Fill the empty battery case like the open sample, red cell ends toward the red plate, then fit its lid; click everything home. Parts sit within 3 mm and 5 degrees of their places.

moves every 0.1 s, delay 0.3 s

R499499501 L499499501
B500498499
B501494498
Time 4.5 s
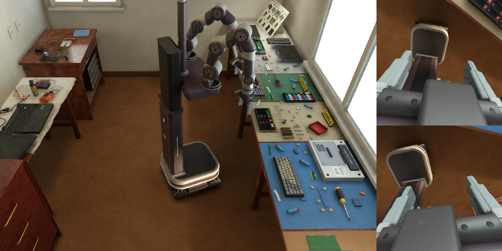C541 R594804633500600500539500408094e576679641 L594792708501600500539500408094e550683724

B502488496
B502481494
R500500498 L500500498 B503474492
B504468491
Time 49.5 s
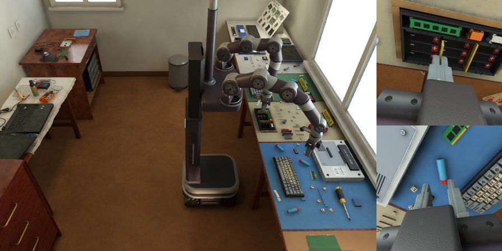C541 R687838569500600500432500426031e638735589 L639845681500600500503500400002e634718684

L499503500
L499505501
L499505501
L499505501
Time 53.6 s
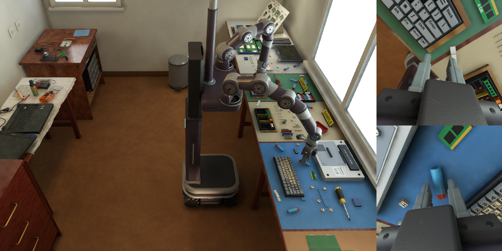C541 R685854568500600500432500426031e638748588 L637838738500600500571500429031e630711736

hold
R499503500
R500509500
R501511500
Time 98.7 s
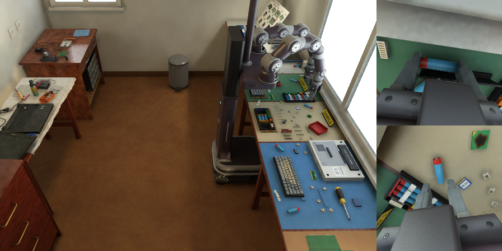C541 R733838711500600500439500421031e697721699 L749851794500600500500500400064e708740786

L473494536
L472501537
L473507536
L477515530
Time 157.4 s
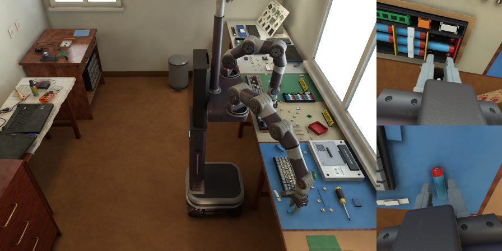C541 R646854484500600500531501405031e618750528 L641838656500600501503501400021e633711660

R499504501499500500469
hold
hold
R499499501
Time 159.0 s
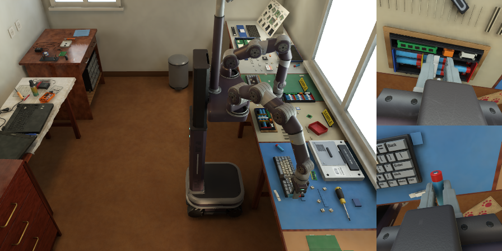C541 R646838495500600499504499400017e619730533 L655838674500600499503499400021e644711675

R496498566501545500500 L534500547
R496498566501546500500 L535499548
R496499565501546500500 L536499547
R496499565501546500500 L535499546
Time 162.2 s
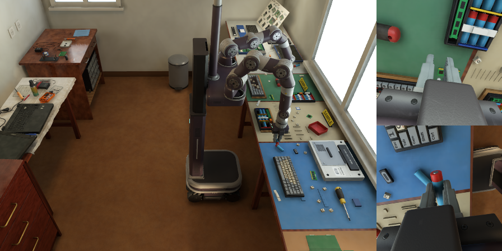C541 R643836598499600499400499497017e629712603 L689838758500600500503500400021e647726744

B504505500
B511508500
B521516499
B530524500
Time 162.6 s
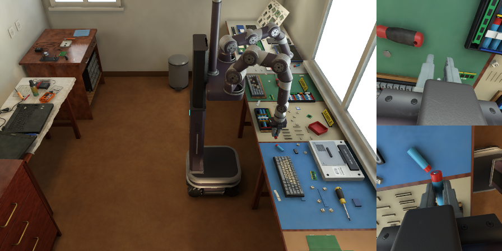C541 R644836608499600499400499496017e629712615 L689838769500600499503499400021e646726756

B538531500
B544536500
B549539499
B552542499
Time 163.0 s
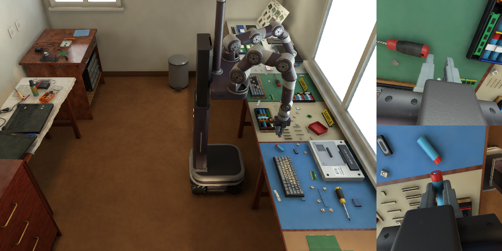C541 R653837615500600500400500496017e636712622 L698838775501600500503500400021e654727763

B553543499
B552542499
B550540500
L498498500 B546537500
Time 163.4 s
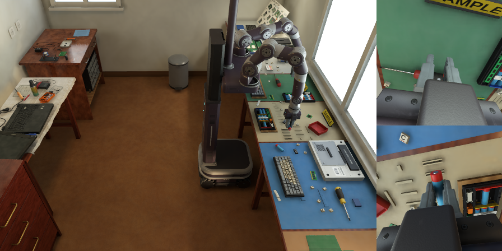C541 R673837632499600500400499497017e656712638 L719838793500600500503500400021e674727779

B540533500
B533527499
B526521499
B517513500
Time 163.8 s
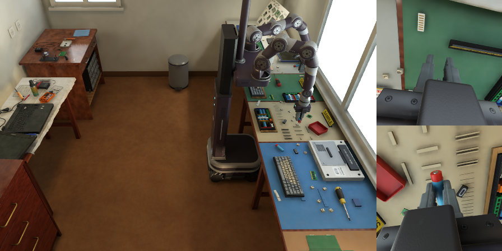C541 R693837650499600499400499497017e676711656 L739838810500600500503500400021e694726797

B507506500
hold
hold
hold
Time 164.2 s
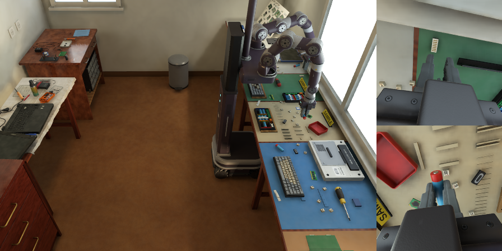C541 R703837658499600499400499497017e687711666 L749838819500600499503499400021e706726807

hold
hold
hold
hold
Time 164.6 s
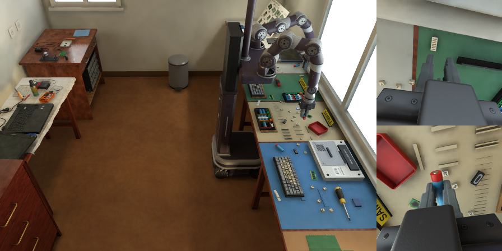C541 R702837657500600500400500497017e687711666 L748837818501600500503500400021e706726807

hold
L498505503500499500500
L498513507
L498520508500499500500
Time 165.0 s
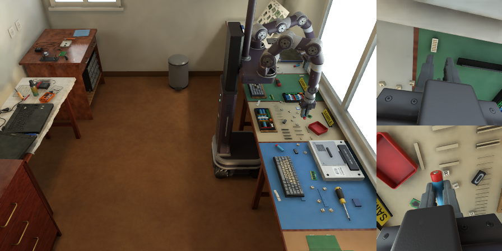C541 R702837657499600500400499497017e687712666 L749838818500600500503500400021e706726807

L498524506
L498526503
L499525501
L499521500
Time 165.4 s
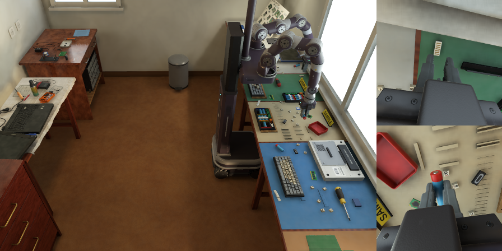C541 R702837657499600500400499497017e687712666 L748844820500600500504500400021e706731808

L499515500
L499508500
hold
L499499500500499500500
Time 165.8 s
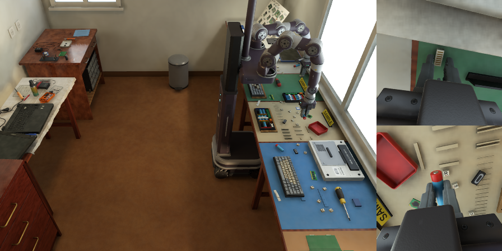C541 R702837657499600500400499497017e687712666 L748854821500600500504500400021e707741809

hold
L499499500
hold
L499502500
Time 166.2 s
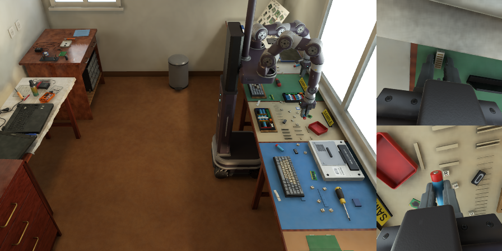C541 R702837657499600500400499497017e687712666 L748856821500600500505500400021e707743809

L499504500
L499504500
L500501500500500499479
hold
L499499500500500500500
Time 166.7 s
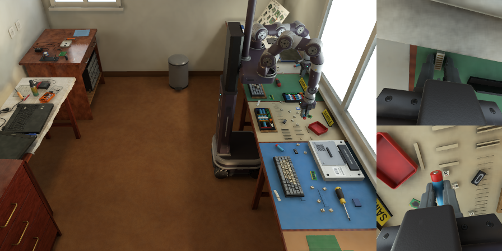C541 R702837657499600500400499497017e687712666 L748857821500600500505500400021e707744809

hold
R500499501 L499497500
R500499509 L499490500
R501499519 L498480500500501500500
R504499536 L495464498500505500500
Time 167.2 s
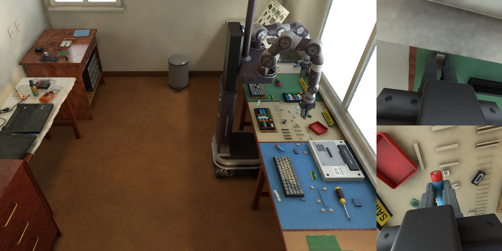C541 R702837657499600500400499497017e687712666 L748857821500600500505500400013e707745809

R506499550 L489453495500513500500
R506499559 L477459489500527500500
R506499562 L465472482500540501500
R507499563 L460485479500547501500
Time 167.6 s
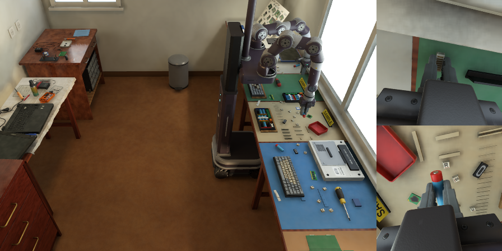C541 R704837665499600499400499497017e689711672 L747849820501600500502500400013e707736809

R507499563 L459493478499548501500
R507500563 L459497478499548501500
R507500563 L459498479500548501500
R507499561 L460499479500546500500
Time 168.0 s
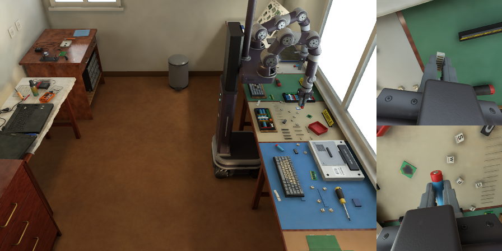C541 R707837691499600499400499497017e692711692 L735837814501600500453501412013e703718806

R506499557 L463499480500543500500
R504499543502500499500 L472499485500533501500
R503499528 L481499490500522501500
R501499514 L490499495500510500500
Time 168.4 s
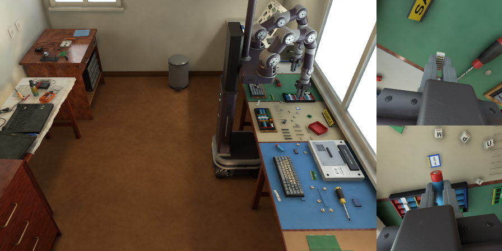C541 R711837717499600498400499497017e690713712 L719836805501600500407501462013e701711802

L496499498500503500500
hold
hold
hold
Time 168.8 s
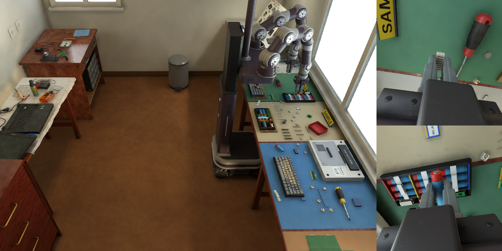C541 R712837730500600499400500497017e689714720 L710836801500600500400500497013e701710799

hold
R500499499
hold
hold
R499499499
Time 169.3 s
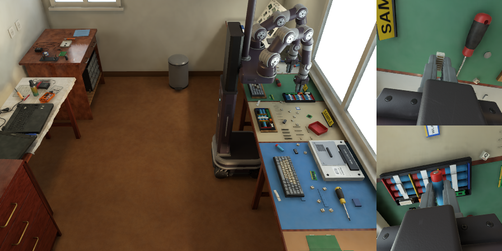C541 R712837730500600500400500497017e689714720 L710836801500600500400500497013e701710799

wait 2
B498498500
B494494500
B487488500
B480481500
R497499497 B472473499
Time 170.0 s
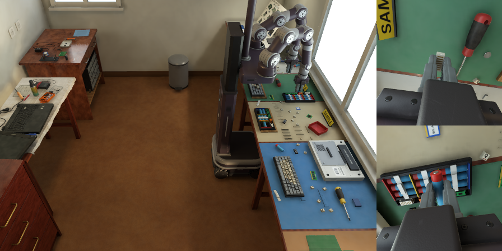C541 R712837730500600500400500497017e689714720 L710836801500600500400500497013e701710799

B466467499
B461463499
B458459499
L500500500 B454455499
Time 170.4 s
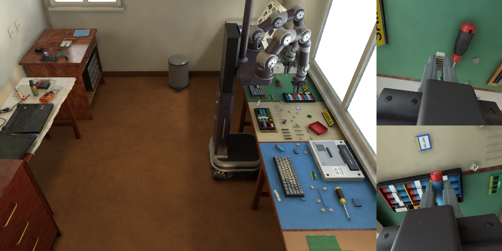C541 R705837722500600500400500497017e681714712 L703836793500600500400500497013e693709791

B451453500
B449452499
B449451499
B449451499
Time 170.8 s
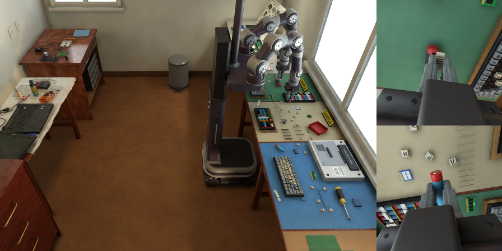C541 R688837704500600500400500497017e664714694 L686836775500600500400500497013e676710773

B451452499
B453455499
B457458499
B461463500
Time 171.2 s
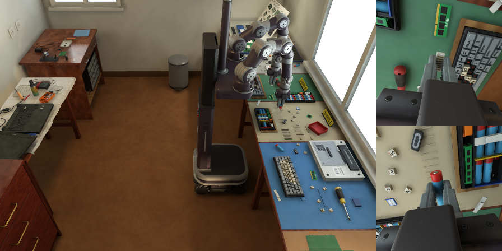C541 R666837683500600500400500498017e643714673 L665836754500600500400500497013e655710752

B467468500
B473474499
B479480499
B486486500
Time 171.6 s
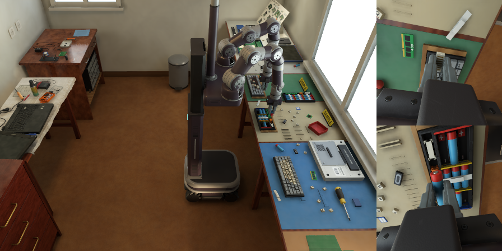C541 R648837664500600500400500498017e625714654 L647836735500600500400500497013e637710734

B493493500
hold
hold
hold
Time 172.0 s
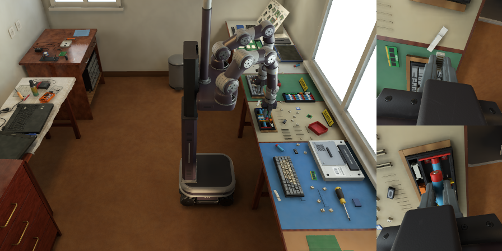C541 R639837654500600500400500498017e615714645 L637836725500600500400500497013e628710724

hold
hold
hold
hold
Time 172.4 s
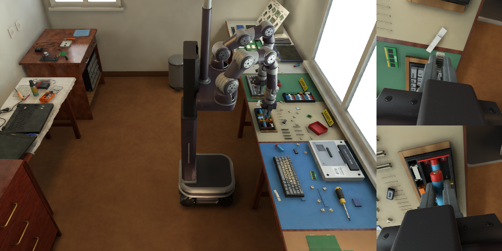C541 R639837655500600500400500498017e615714644 L638837726500600500400500498013e628710724

hold
R506501500 L506499499
R512505499500499500500 L513499499
R516516499 L523499499
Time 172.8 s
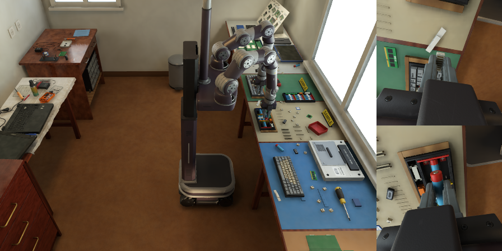C541 R639837654500600500400500498017e615714644 L637836725500600500400500498013e628710724

R516527499 L530499499500499500500
R510526499 L527499499
R503519499 L518500499
R499509500 L508499499500500499500
